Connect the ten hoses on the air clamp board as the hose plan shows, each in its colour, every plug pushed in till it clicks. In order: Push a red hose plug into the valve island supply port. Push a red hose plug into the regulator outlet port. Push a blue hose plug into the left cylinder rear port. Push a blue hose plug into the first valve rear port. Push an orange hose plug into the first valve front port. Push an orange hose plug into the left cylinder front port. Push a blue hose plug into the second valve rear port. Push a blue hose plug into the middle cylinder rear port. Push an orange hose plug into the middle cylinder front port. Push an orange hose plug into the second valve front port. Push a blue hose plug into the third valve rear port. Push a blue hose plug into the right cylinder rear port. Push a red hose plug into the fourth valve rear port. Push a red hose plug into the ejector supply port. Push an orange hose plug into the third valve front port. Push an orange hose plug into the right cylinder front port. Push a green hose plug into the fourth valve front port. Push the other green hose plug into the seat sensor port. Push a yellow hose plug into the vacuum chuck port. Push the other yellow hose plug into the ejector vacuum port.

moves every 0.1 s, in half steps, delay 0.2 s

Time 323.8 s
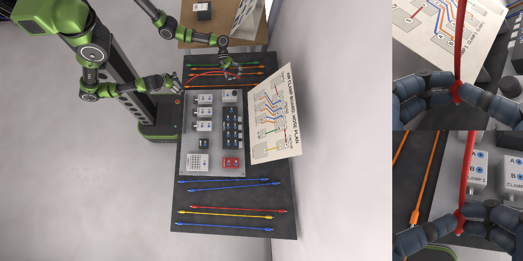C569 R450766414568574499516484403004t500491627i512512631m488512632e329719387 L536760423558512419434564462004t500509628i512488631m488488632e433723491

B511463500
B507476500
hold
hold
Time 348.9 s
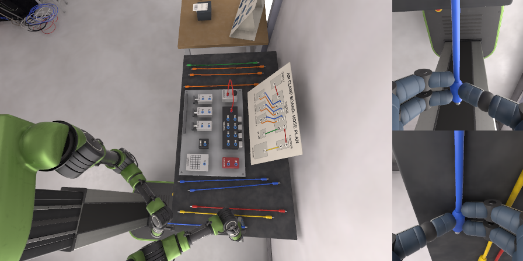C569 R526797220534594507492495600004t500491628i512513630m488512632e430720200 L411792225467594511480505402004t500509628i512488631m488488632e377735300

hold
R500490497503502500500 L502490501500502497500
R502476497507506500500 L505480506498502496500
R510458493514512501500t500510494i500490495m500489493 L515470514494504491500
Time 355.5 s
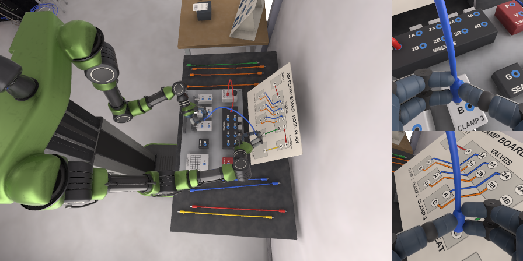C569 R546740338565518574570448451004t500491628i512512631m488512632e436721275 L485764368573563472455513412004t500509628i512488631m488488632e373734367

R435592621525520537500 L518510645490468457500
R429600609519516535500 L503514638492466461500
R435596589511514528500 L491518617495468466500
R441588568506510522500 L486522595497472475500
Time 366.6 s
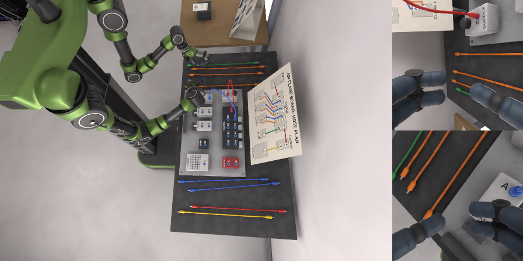C569 R472765429517584551562531428024t500478629i512520630m488520630e399735346 L487743457580553473449584515024t500522629i512480630m488480630e377735445

B498568500
B498565500
B498562500
B498559500
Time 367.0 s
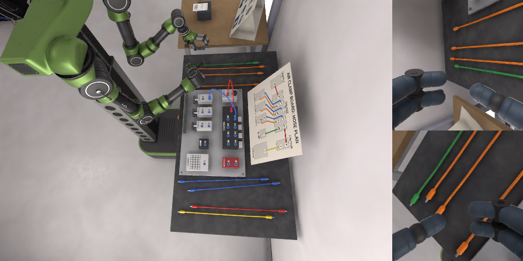C569 R473765457517584551562531428024t500478629i512520630m488520630e399735375 L488743486580553473449585515024t500522629i512480630m488480630e378735473

B498554500
B498548500
B498542500
B499536500
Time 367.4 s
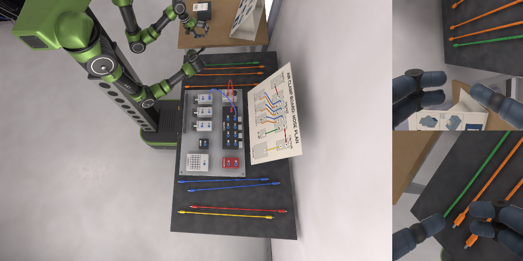C569 R473765480517584551562531428024t500478629i512520630m488520631e400735397 L488744508580553473449585515024t500522629i512480630m488480630e378735496

B499529500
B499522500
B499515500
B500508500
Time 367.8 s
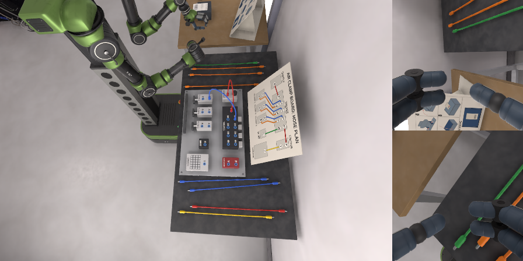C569 R473765493517584551562531428024t500478629i512520630m488520630e400735410 L488744521580553473449584515024t500522629i512480630m488480630e378735509

hold
hold
hold
hold
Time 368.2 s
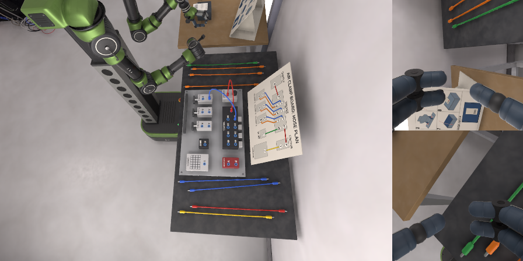C569 R473765494517584551562531428024t500478629i512520630m488520630e400735412 L488743523580553473449585515024t500522629i512480630m488480630e378735511

hold
R498506496498504503500 L518512493508502503500
R497512488494508505500 L539526482515506507500
R495522476489514512500 L568544467526514509500
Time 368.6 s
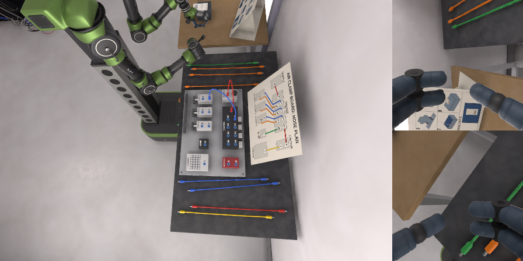C569 R473765494517584551562531428024t500478629i512520630m488520630e400735412 L488743523580554473449584516024t500522629i512480630m488480630e378735511

R493530467484518518500 L588556457534522511500
R489536459479520524500 L605566445541530512500
R485540453474522528500 L613570438547536511500
R482538451471522531500 L613570431548544509500
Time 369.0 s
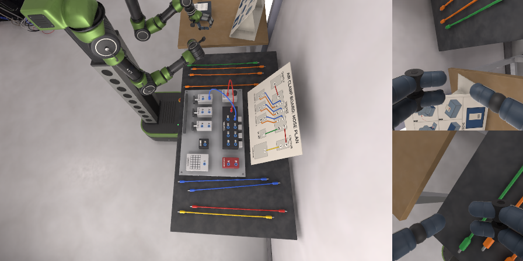C569 R473769491515588545555530422024t500478629i512520630m488520631e399735411 L499751518575561475446579531024t500522629i512480630m488480630e390736515

R480536450470522533500 L609566427550548508500
R478532450470522533500 L597562426550550508500
R478530450470522533500 L589558427548552509500
R476528452471522531500 L577556428547554511500
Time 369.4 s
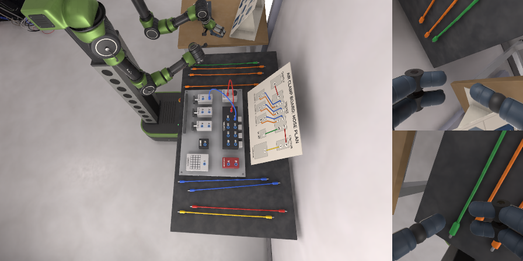C569 R470775483503596529540526412024t500478629i512520630m488520631e399735411 L517762508566572476453563562024t500522629i512480630m488480630e408735515

R478524453470522530500 L571552431544554511500
R478522453471522528500 L561550436544554511500
R478520456471522528500 L555550438543554513500
R478520456471522528500 L547548442543554513500
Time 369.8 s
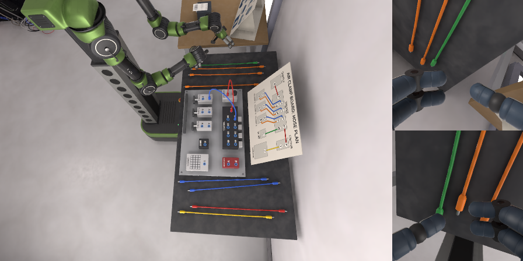C569 R467780475489598514525516405024t500478629i512520630m488520630e400735411 L530772496554581478472542586024t500522629i512480630m488480630e422731510

R479520459472522527500 L541548446542554514500
R481520463475518523500 L532544454537550514500
R481518468480516520500 L525540464530542513500
R485520476483512515500 L515536474523532510500
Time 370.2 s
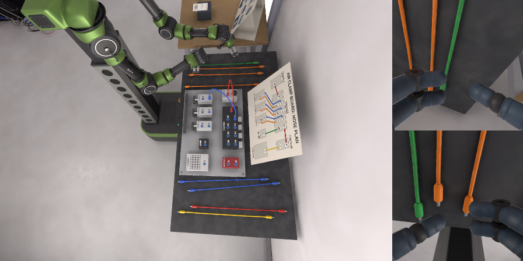C569 R463783467475597501511504401024t500478629i512520630m488520631e401735412 L538780487541590484498519598024t500522629i512480630m488480630e433727504

R488522483487508510500 L508532483515522507500
L502522491
L500512497504506501500
R498502499
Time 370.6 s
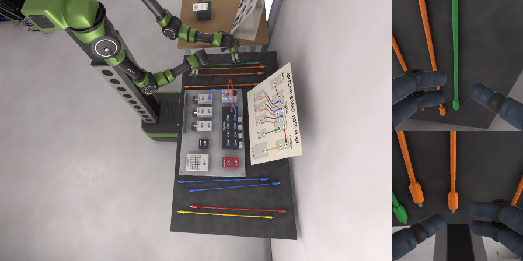C569 R461787463467594494505496400024t500478629i512520630m488520630e402735412 L540787483534594489515507599024t500522629i512480630m488480630e438724500

hold
R498500499
hold
hold
hold
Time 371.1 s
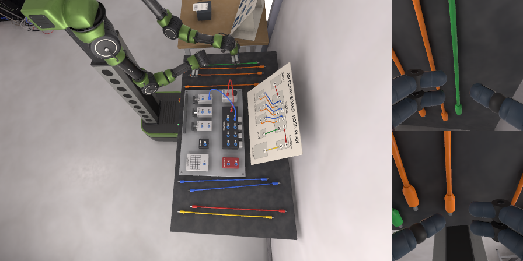C569 R461788463466594493505495400024t500478629i512520630m488520631e402735412 L541788483533594489516505598024t500522629i512480630m488480630e438724500

L499498502
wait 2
R496504502
R495510506
R491520508500502500500
R490526510
R490530510
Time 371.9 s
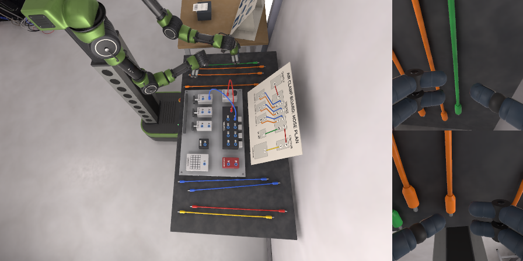C569 R461789464466594493505495400024t500478629i512520630m488520631e402735412 L541788483533594489516505599024t500522629i512480630m488480630e438724500

R493530510
R495528506502500501500
R498524503
R497518500
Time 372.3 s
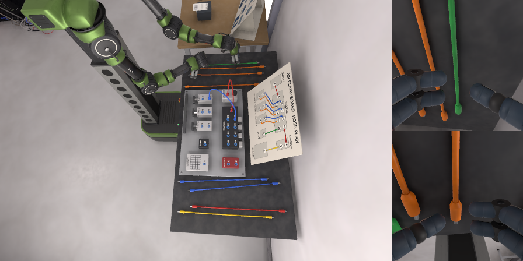C569 R459794465466594494504495400024t500478629i512520630m488520631e402735412 L541788483533594489516505599024t500522629i512480630m488480630e438724500

R498514499500500500500
hold
hold
hold
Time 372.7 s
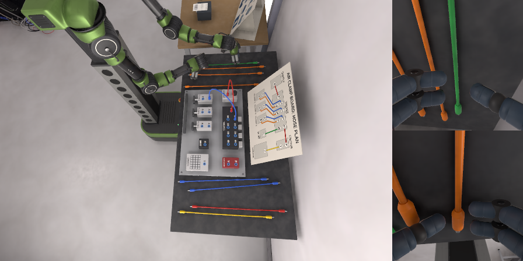C569 R459797465465594494504495400024t500479629i512520630m488520631e402735412 L541788483533594489516505599024t500522629i512480630m488480630e438724500

Rt500505500i500496501m500495500
hold
Rt500505500i500496500m500495500
Rt500505500i500496500m500495500
Rt500505500i500496501m500495500
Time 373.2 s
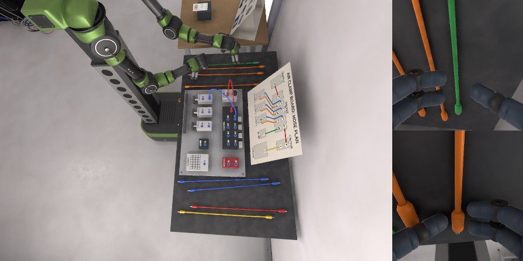C569 R459797465466594494504495400017t500483629i512517630m488516631e402735412 L541788483533594489516505599024t500522629i512480630m488480630e438724500

Rt500505500i500496501m500495500
Rt500505500i500496501m500495500
Rt500499500i500496501m500500499
Rt500501499i500499500m500498499
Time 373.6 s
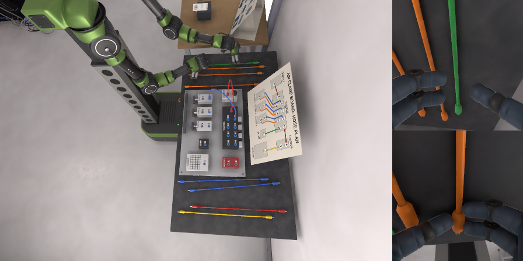C569 R459797465466594494504495400007t500488630i512513630m488512632e402735412 L541788483533594489516505599024t500522629i512480630m488480630e438724500

Rt500507496i500496498m500494497
Rt500512492i500493496m500491495
Rt500514490i500491495m500488493
Rt500513492m500488493
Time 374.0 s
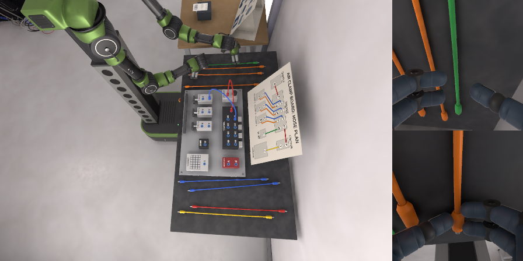C569 R459797465466594494504495400006t500489629i512511630m488512631e402735412 L541788483533594489516505599024t500522629i512480630m488480630e438724500

hold
hold
hold
R484486501
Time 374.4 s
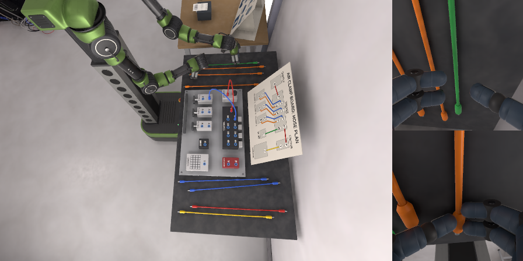C569 R459797465466594494504495400004t500491627i512512630m488512632e402735412 L541788483533594489516505599024t500522629i512480630m488480630e438724500

R465474503500498500500 L497498498
R428472505t500510495i500491496m500489494 L496498482
R396478508500496500500t500507496i500493497m500491495 L492498461
R371486507500494500500 L488498430
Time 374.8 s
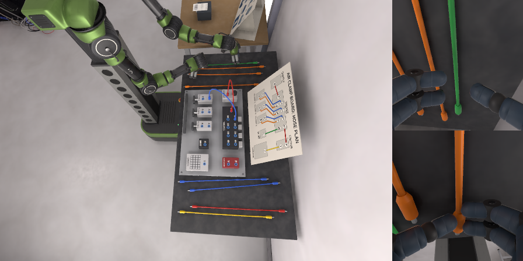C569 R453794466466594494505495400004t500491628i512512631m488512632e399735411 L540788482533594489516505599024t500522629i512480630m488480630e438724500

R364488507500494500500i500493496 L486498409
R374490507t500508495i500492496m500490494 L486498403
R390492506502496501500 L487498412
R412496506502496501500t500509494i500491495m500489493 L491498430
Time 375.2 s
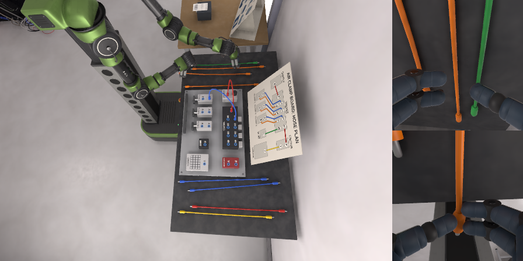C569 R433792467467594492508495400004t500491628i512512631m488512632e385736403 L539788469533594490516505599024t500522629i512480630m488480630e440722495

R435496506t500508495i500492496m500490494 L492500448
R459498504t500507496i500493496 L495498471
hold
hold
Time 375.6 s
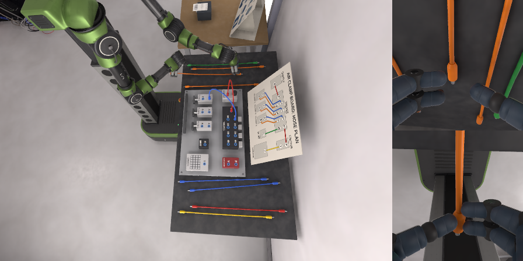C569 R423791467466594492509495401004t500491627i512512631m488512632e379735397 L538788461533594490516505599024t500522629i512480630m488480630e441719490

hold
L497500500
L497500500502500501500
hold
hold
